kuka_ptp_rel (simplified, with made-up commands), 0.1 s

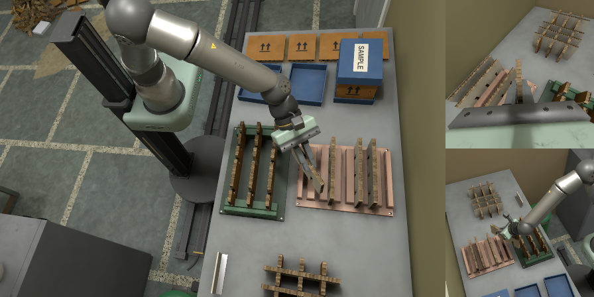R joints 48 30 37 115 -98 42 -64, 567 -267 1013, 41 -59 -69, -82 -57 0, 9. Torso joints 543. Camera 557 -599 1797, -26 41 -88, 96 17 -21

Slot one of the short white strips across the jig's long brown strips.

PTP_REL {A1 2.09, A2 -1.58, A3 0.09, A4 1.37, A5 -2.63, A6 -4.50, A7 -1.31}
GRIP(7.1)
